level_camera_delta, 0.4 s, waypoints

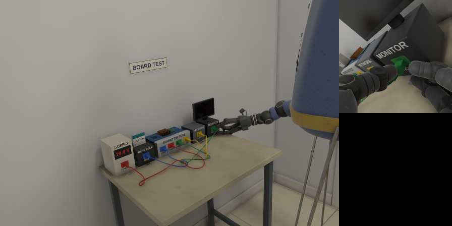R 243 529 1380, -96 19 20, 28 74 62, 18, tips 0 -9 175, 15 27 160, -15 36 182. Base. Camera 585, -3 29 96, 100 10 0

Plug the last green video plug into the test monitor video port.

R522494501499500500502t500500500i500500500m500504500 B500500500
